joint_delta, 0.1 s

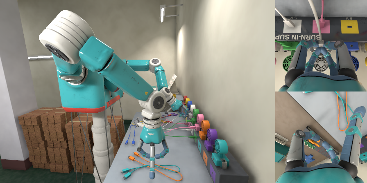R joints 96 75 -124 109 98 -49 38, 408 -383 132, -1 0 -100, 100 9 -1, 13, tips 0 -13 111, 90 0 114, 0 13 111, -92 0 112. L joints 88 32 -113 93 34 -57 72, 578 140 107, 71 6 -71, -56 66 -50, 6, tips 0 13 121, 14 0 121, 0 -6 117, -5 0 117. Torso joints 517. Base. Camera 466 -827 465, -22 96 -19, 97 22 -5

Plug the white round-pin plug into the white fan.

R499497501496503500498500t500501500i504500497m500500500r497500497 L499494500477504508487494t500481488i470499477m500520484r519500485 B500500500
